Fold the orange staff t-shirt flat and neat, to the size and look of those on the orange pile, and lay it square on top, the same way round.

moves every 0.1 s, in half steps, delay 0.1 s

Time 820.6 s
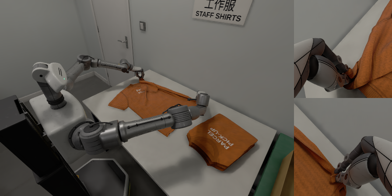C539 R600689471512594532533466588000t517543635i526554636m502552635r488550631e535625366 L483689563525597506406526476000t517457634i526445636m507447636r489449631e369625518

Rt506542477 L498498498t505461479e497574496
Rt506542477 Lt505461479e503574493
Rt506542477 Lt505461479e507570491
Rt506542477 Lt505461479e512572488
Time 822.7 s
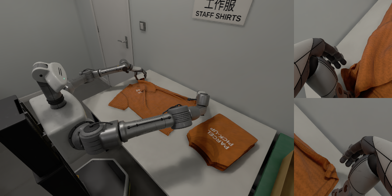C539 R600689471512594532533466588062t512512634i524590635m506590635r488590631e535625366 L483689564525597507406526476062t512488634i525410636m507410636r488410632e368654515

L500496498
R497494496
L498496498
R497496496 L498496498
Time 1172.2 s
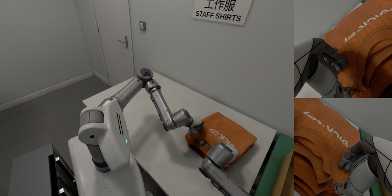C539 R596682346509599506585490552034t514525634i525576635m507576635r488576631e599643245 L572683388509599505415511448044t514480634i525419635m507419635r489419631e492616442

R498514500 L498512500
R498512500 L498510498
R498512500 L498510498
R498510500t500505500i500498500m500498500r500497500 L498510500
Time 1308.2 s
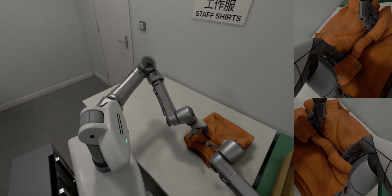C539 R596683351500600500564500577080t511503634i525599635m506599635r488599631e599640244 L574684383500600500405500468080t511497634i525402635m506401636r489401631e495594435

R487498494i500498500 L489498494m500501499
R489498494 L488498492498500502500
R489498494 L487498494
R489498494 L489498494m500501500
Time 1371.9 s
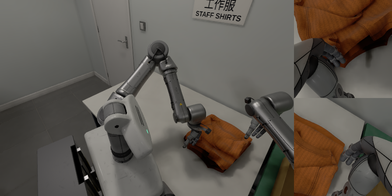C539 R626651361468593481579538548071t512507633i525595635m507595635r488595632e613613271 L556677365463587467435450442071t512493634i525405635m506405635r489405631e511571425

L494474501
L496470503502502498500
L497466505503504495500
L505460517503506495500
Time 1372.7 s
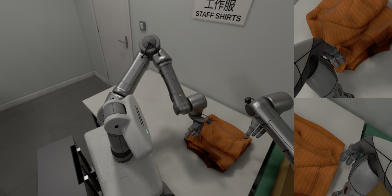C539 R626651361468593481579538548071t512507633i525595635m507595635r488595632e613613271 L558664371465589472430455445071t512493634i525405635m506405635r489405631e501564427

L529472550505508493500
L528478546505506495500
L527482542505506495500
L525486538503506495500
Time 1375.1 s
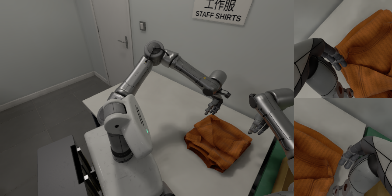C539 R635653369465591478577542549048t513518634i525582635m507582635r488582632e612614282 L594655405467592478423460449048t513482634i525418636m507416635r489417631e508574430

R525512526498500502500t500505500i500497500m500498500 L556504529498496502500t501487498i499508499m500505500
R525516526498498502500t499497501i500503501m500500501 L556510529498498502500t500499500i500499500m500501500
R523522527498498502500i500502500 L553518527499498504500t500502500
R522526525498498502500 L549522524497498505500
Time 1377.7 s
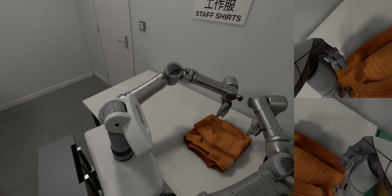C539 R647673381461588474574547549045t514520634i525581635m507581636r488582632e608623301 L619675418462588472429453448045t514480634i525418635m507418635r489418631e531598421

R496516499e497510507 L496516503
R494516499 L496516501500498498500
R493516497 L494516499
R493516497 L494516501
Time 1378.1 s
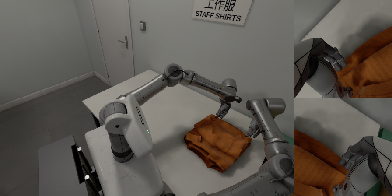C539 R647677381461588474573547549045t514520634i525581635m507581636r488582632e608625301 L619678418463588472429453447045t514480634i525418635m507418635r489418631e531601422

R493514497 L496516499
R495514497 L496516499
R495512497 L495512497
R493510497 L495510497
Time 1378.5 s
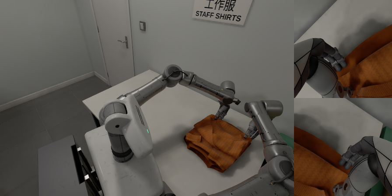C539 R646681381461588474574547549045t514520634i525581635m507581636r488582632e608627300 L618682418463588471429453447045t514480634i525418635m507418635r489418631e531602423

R494506499 L495508497
R496504499 L496506499
hold
Li500500501m500500501
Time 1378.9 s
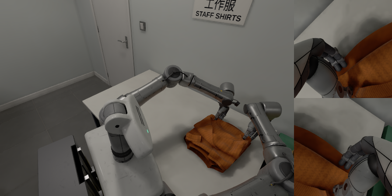C539 R645682380461588474574547549045t514520634i525581635m507581636r488582632e608628300 L618684418463588471429453447045t514480634i525418635m507419635r489418631e531603423

L496500499
hold
hold
Rt500501500i500499500m500498500r500498500 Li500503500m500502500r500501500
R498500498t501505500i500496500m500495500r500495500 Lt501496501i500506500m500505500r500505500
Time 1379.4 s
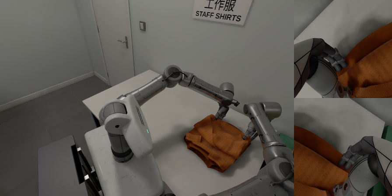C539 R645683380461588474574547549045t514520634i525581635m507581636r488582632e608628300 L618684418463589471429453447044t514479634i525419636m507419636r489418631e531603423

Rm500494500r500494500 Li500506500m500506500
Rt501505500i500496500m500494500r500494500 Li500506500m500505500r500505500
R496498499t501504500i500496500m500494500r500494500 Lt501495500i500507500m500505500r500505500
Rt501504500i500496500m500494500r500494500 Lt501494500i500507500m500505500r500505500
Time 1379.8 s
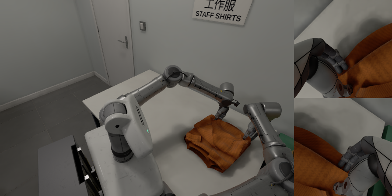C539 R645683380461588474574547549034t514525634i525577635m507574636r488575632e608628300 L618684418463588471429453447033t514476635i525426636m507426635r489423631e531603423

Rt501504500i500496500m500494500r500494500 Li500507500m500505500r500505500
Rt501504500i500496500m500494500r500494500 Lt501495500i500507500m500505500r500505500
Rt501504500i500496500m500494499r500494500 Lt501495500i500507500m500505500r500505500
Rt501504500i500496500m500494499r500494500 Lt501495500i500507500m500505500r500505500
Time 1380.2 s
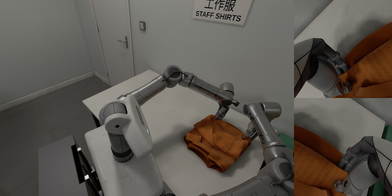C539 R645683380461588474574547549023t515530634i525572635m507567636r488568632e608628299 L618684418463588471429453447020t515470635i525435636m507432635r489430631e531603423

Rt501504500i500496500m500494500r500494500 Lt501494500i500507499m500505500r500505500
Rt501505500i500496500r500494500 Lt501494500i500508499m500505500r500505500
R498498498t501505500i500495500m500495500r500494499 Lt501494500i500507499m500505500r500505500
Rt501505500i500495500m500494500r500494499 Lt501493499i500506499m500505499r500505500
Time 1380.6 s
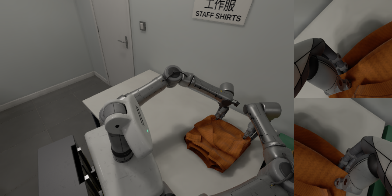C539 R645683380461588474574547549014t516534634i525567635m507561636r488561632e608628299 L618684418463588471429453447008t516465635i525442636m507438636r489436632e531603423

Rt501506500i500495500m500494500r500494500 Lt501492499i500506499m500506500r500506500
Rt501507499i500495500m500494499 Lt501496499m500506500r500506500
Rt501508499i500495500m500493499r500495500 Li499502500r500506500
Rt501504499i500495500 Lm500507499r500506500
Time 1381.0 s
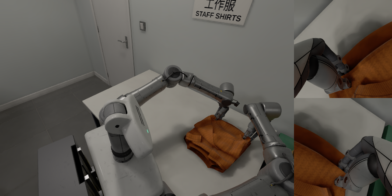C539 R645683380461588474573547549007t516536635i525561636m507557637r488554632e608628299 L618684418463588471430453447005t516465636i526445636m507443636r489443632e531603423

Ri500494500m499497499 Lt502481495i497508497m500504497r500505500
Ri500493500m499498498 Lt504466487i496516493m499508495
Ri500493499 Lt507453477i494523488m499511492
Rt502511498i499495498m500494498 Lt507453477m499513493
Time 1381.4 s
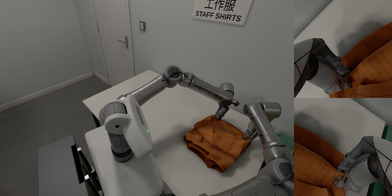C539 R645683380461588474574547549006t516534636i526557637m507556637r488551631e608628299 L618684418463588471429453447002t516465636i527449635m507444636r489447632e531603423

Rt503527491i497488495m499490496 Lt507453477i492520490
Rt505541482i495482490m499486493 Lt507453476i493522488
Rt507546477i494477488m498484491 L498500498t507453477i493524488
Rt506546477 Lt507454476m496514493
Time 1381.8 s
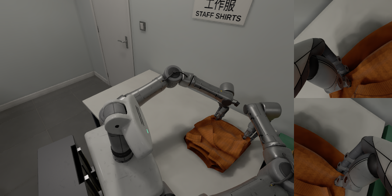C539 R645683380461588474573547549003t516536635i525555635m509555637r488552632e608628299 L618684418463588471430453447002t516463636i525446636m510444636r489447632e531603423

R496500499t506545477 L496500499t507454476
Rt506545477 Lt507453476
R497502496t506545477 L496502499t507453476m496514493
R497502496t506545477 L496502499t507453476
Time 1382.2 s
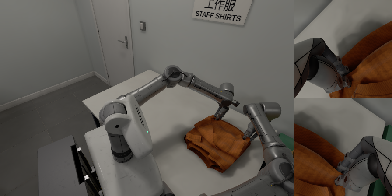C539 R645683380461588474573547549003t516537635i525555636m508555637r488552632e608628299 L618685417463588471429453447001t516464636i525447635m510444636r489447632e531603423

Rt506545477 L496502499t507452476
R496502499t506545477 L496502499t507452476m497515492
R496502499t506545477 L496502499500500502500t507452476
R495502497t506545477i494477488 L496502499t507453476
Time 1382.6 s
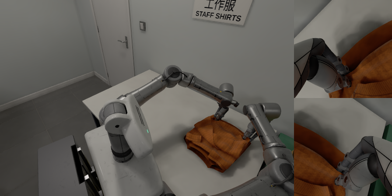C539 R645684380461588474573547549003t516537635i525555636m508556637r488552632e608629299 L617685418463588471429453447001t516463636i525447635m507444636r489447632e531603423

R495502497t506545477 L495502497t507453476
Rt506545477 L496502499t507453476e505504493
R496502499t506545477 L496502499t507453476
Rt506545477 Lt507452476
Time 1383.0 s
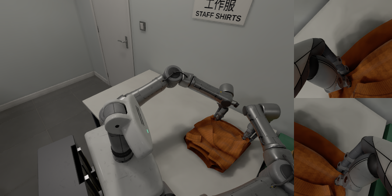C539 R645684380461588474574547549003t516537635i526555636m508556637r488552632e609629298 L617686417462588471430453447001t516463636i525447635m507445636r489447632e531603423

R496502499t506545477 L496502499t507452476
Rt506545477 L496502499t507452476
R498502498t506545477 Lt507453476
R498502498500502500500t506545477 Lt507453476
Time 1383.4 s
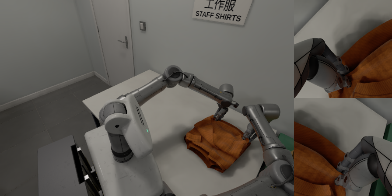C539 R644685380461588474573547549003t516537635i526555636m508556637r488552632e609629298 L617686417462588471430453447001t516463636i526447635m507444636r489447632e531603423

Rt506545477 L496500499t507453476
Rt506545477 Lt507453476
Rt506545477 Lt507453476
R498498498t506545477 Lt507453476
R498496498t506545477 L498498498t507453476
R498492498t506545477 L498494498t507453476
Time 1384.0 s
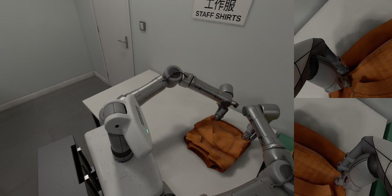C539 R644685380460588474574547548003t516537635i526555636m508556637r488552632e609630298 L617686417462588471430453447001t516463636i526447635m507444636r489447632e531603423

R500488500t506545477 L500488500t507453476
R500486500t506545477 L500486502t507453476
R502486502t506545477 L503486504t507453476
R504488501500498498500t506545477 L503488504502498500500t507453476
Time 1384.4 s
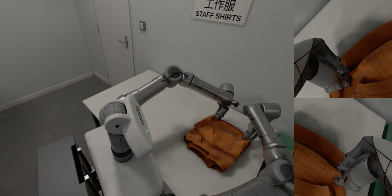C539 R645683380460588474574547548003t516537635i526555636m508556637r488552632e608629299 L617685417462588471430453447001t516463636i526447635m507444636r489447632e531603423

R505488503t506545477 L505490505t507453476
R505490505t506545477 L505490505t507453476
R507492507t506545477 L507492507t507453476
R507494507t506545477 L509494507t507453476
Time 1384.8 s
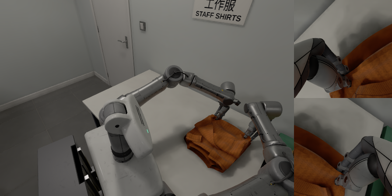C539 R646681381461588474574547549003t516537635i526555636m508556637r488552632e608628301 L619683419463588472430453446001t516463636i526447635m507444636r489447632e532603422

R507494505t506545477 L509498507t507453476
R507496503t506545477 L507498505t507453476
R502496502t506545477 Lt507453476
Rt506545477 Lt507453476
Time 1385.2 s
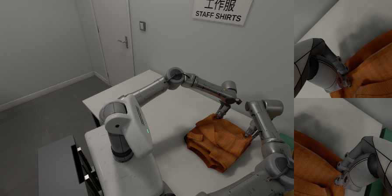C539 R648681382461588474574547549003t516537635i526555636m508556637r488552632e607627304 L621682420462588472430453446001t516463636i526447635m507444636r489447632e534605420

R498498500t506545477 L496498501t507453476
Rt506545477 Lt507453476
Rt506545477 Lt507453476
Rt506545477 Lt507453476
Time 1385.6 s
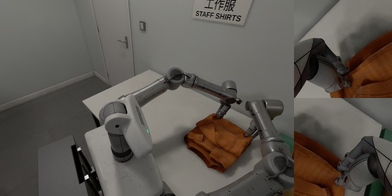C539 R649681382461588474574547549003t516537635i526555636m508556637r488552632e606627304 L621682420463588472430453446001t516463636i526447635m507444636r489447632e534605420

Rt506545477 Lt507453476
Rt506545477 Lt507453476
Rt506545477 Lt507453476
Rt506545477 Lt507453476
Rt506545477 Lt507453476
Rt506545477 Lt507453476
Rt506545477 Lt507453476
Rt506545477 Lt507453476
Rt506545477 Lt507453476
Rt506545477 Lt507453476
Rt506545477 Lt507453476
Rt506545477 Lt507453476
Rt506545477 Lt507453476
Rt506545477 Lt507453476
Rt506545477 Lt507453476
Rt506545477 Lt507453476
Rt506545477 Lt507453476
Rt506545477 Lt507453476
Rt506545477 Lt507453476
Rt506545477 Lt507453476
Rt506545477 Lt507453476
Rt506545477 Lt507453476
Rt506545477 Lt507453476
Rt506545477 Lt507453476
Rt506545477 Lt507453476
Rt506545477 Lt507453476
Rt506545477 Lt507453476
Rt506545477 Lt507453476
Rt506545477 Lt507453476
Rt506545477 Lt507453476
Rt506545477 Lt507453476
Rt506545477 Lt507453476
Rt506545477 Lt507453476
Rt506545477 Lt507453476
Rt506545477 Lt507453476
Rt506545477 Lt507453476
Rt506545477 Lt507453476
Rt506545477 Lt507453476
Rt506545477 Lt507453476
Rt506545477 Lt507453476
Rt506545477 L498498500t507453476
R500498500502500500500t506545477 L502498502500502498500t507453476
R505498503t506545477 L507498503t507453476
R507498505t506545477 L509498505t507453476
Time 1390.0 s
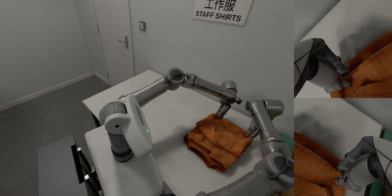C539 R649681383461589474574546549003t516537635i526555636m508556637r488552632e606627304 L622682421463588472430453446001t516463636i526447635m507444636r489447632e534605420

R509498507502500498500t506545477 L509498507502500498500t507453476
R509498505t506545477 L509498507502502498500t507453476
R509498505502502498500t506545477 L510496509502502498500t507453476
R509498507502502498500t506545477 L509498507502502498500t507453476
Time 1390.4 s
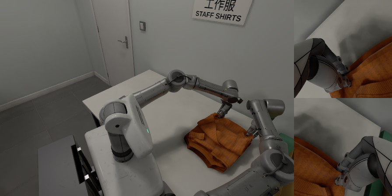C539 R651681384462589475574546549003t516537635i526555636m508556637r488552632e605627307 L624682422463589473429454447001t516463636i526447635m507444636r489447632e536608418

R509500507502500498500t506545477 L509498505501502496500t507453476
R507500505501500496500t506545477 L507498505t507453476
R505500503t506545477 L505498505502500498500t507453476
R502500502502500498500t506545477 L505500503t507453476
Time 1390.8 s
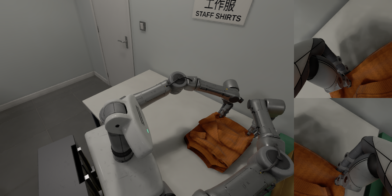C539 R654681386463590476575544549003t516537635i526555636m508556637r488552632e604627310 L627682424465590473427456447001t516463636i526447635m507444636r489448632e537610416

R502502502t506545477 L504502501502500498500t507453476
R502502502502500498500t506545477 L502504502t507453476
R502502502t506545477 L500502502t507453476
R500502500t506545477 L500502502t507453476
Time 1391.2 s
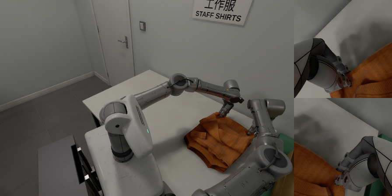C539 R655682387464590477575543550003t516537635i526555636m508556637r488552632e603627312 L628683425466590474427457447001t516463636i526447635m507444636r489448632e538611415

R500504500t506545477 L500502502502500498500t507453476
Rt506545477 L498504500t507453476
R498502498t506545477 Lt507453476
Rt506545477 L496500499t507453476
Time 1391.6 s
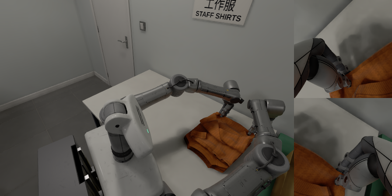C539 R656683387464590477576543550003t516537635i526555636m508556637r488552632e602628313 L629684425466591475427458447001t516463636i526447635m507444636r489448632e539612414

Rt506545477 Lt507453476
Rt506545477 Lt507453476
Rt506545477 Lt507453476
Rt506545477 Lt507453476
Rt506545477 Lt507453476
R495498497t506545477 L493498497t507453476
Rt506545477 Lt507453476
Rt506545477 Lt507453476
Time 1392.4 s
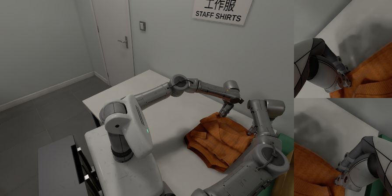C539 R656683387464590477576543550003t516537635i526555636m508556637r488552632e602628313 L629684425466591475427458447001t516463636i526447635m507444636r489448632e539612414

R495498497t506545477 Lt507453476
Rt506545477 Lt507453476
Rt506545477 Lt507453476
Rt506545477 Lt507453476
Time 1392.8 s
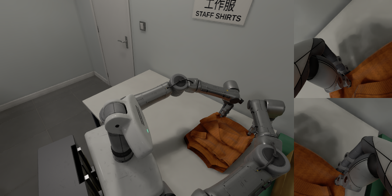C539 R656683387464590477576543550003t516537635i526555636m508556637r488552632e603628313 L629684425466591475427458447001t516463636i526447635m507444636r489448632e538612415

Rt506545477 Lt507453476
Rt506545477 Lt507453476
Rt506545477 Lt507453476
Rt506545477 Lt507453476
Rt506545477 Lt507453476
Rt506545477 Lt507453476
Rt506545477 Lt507453476
Rt506544478i494477489 Lt507453477
Rt504532486i496488494m498493494r500506501 Lt504466485i496512494m499506495r499494500
R496496499t500507496i499508499m499512500r500514501 L496496499t500494496i500492500m500489499r499486500
R498496498t498488499i500520501m499520499r500525500 L498496500t498514499i501478500m499481500r500476500
R498494498t497482500i501522500m500516499r501521500 L498496500t497518499i500479500m499485499r500482500
Rt497480500i500519499m500515498r501511499 L498496500t497520499i499479498m499484499r501491499
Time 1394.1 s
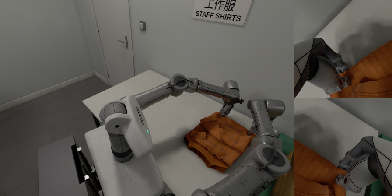C539 R656683387464590477576543550010t517538633i524564636m507566637r488565632e602628313 L629684425466591475427458446010t516462634i526438636m507435635r488434632e539612415

R498494498t499491500i500508499m500507499r500506499 Lt499508499i499491499m500492499r500494499
R498494498t500499500i500501500 L496494499t500501500i499498500
L498494498t500498501i500502501m500500501
R498496498m500499500 L498494500
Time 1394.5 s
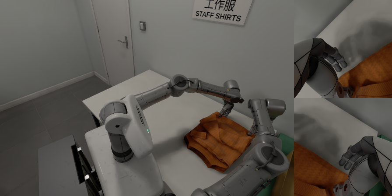C539 R656682387464590477576543550043t514521634i525581635m507580635r489579631e602627314 L629684425466591475427458447043t514480633i525419635m506420635r489422631e539612414

R498496498 L498496498
R498494498 L496496499t500499500
L496494499
R496496499
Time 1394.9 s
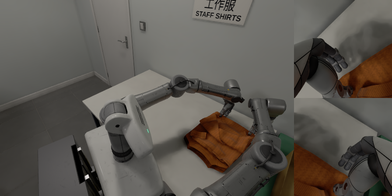C539 R657682387464590477576543550041t514522634i525579636m507579635r489580631e601627315 L630683426466591475427458446041t514478634i525421636m506421636r489421631e539613413

L498496498
hold
hold
R495496497
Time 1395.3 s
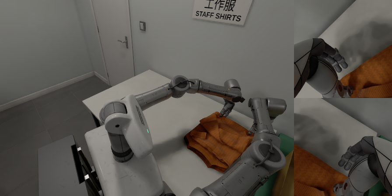C539 R657681388464590477576543550041t514522634i525579636m507579635r489580631e601627316 L630683426466591475427458447040t514478634i525421636m506421636r489421631e540613412

hold
hold
hold
hold
R493498495
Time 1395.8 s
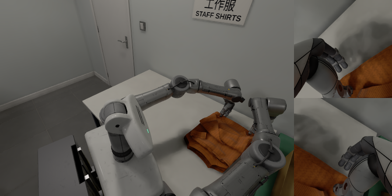C539 R657681388464590477576543550041t514522634i525579636m507579635r489580631e601626316 L630683426466591475427458447040t514478634i525421636m506421636r489421631e540613412

hold
hold
hold
R495490497502500498500 L494490499
R495482497 L494482499502500500500
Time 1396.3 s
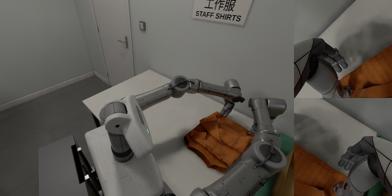C539 R657681388464591477576543550041t514522634i525579636m507579635r489580631e601627315 L630683426466591475427458447040t514478634i525421636m506421636r489421631e540613412

R497476496 L493474497
R497472496 L495472497
R495468497500502498500 L496468499e509494480
R495466497 L496466499
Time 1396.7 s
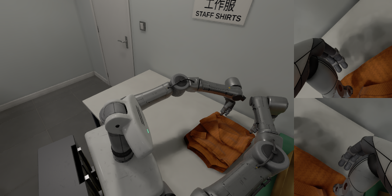C539 R657677388465591478576541550041t514522634i525579636m507579635r489580631e601625315 L630678426466591476427458446040t514478634i525421636m506421636r489421631e539611413

R495464497502500498500 L493460497502500500500
R493460495502500498500 L491458495
R481454485502502498500e514476473 L480452491502502498500
R469448475502502498500 L467444483501502496500
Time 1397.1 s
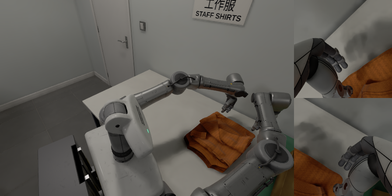C539 R657670387466592478577540550041t514522634i525579636m507579635r489580631e602621313 L630671426466591476427459446040t514478634i525421636m506421636r489421631e539606412

R455446461502502498500 L449440474503504495500
R444448455502502498500 L437442466e446428538
R441458451502502498500 L435454464502504498500e449436531
R443470451 L438468468e454450526
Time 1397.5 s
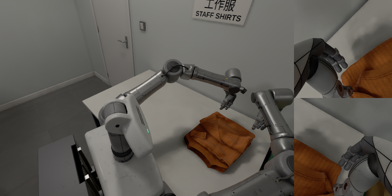C539 R649660381469593480579537549041t514522634i525579636m507579635r489580631e609616297 L622660421468593479424462447040t514478634i525421636m506421636r489421631e528591421

R446480455502500500500 L442478469500504500500e459462521
R446484458 L444482469
R444484459 L444484469500502498500
R444486459500500500500 L444486469500502498500
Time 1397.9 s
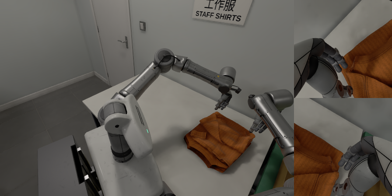C539 R639656372470594481580535549041t514522634i525579636m507579635r489580631e612615282 L610655415469593480423463448040t514478634i525421636m506421636r489421631e518580426

R444488459 L444488471
R447490460 L447492473500504500500
R451492464500500500500 L451492474e473478507
R454494467 L453494474500502500500
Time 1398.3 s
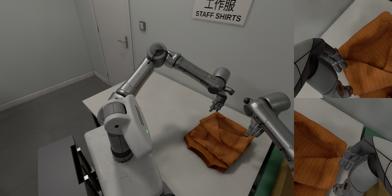C539 R628653364471594482580534549041t514522634i525579636m507579635r488580631e613614272 L599653409470594481421465449040t514478634i525421636m506421636r489421631e509574430

R454496469 L455494475500502500500
R458496471e499496472 L458496479
R461498476500500500500e498492478 L464496482500502500500
R468498479 L469498483
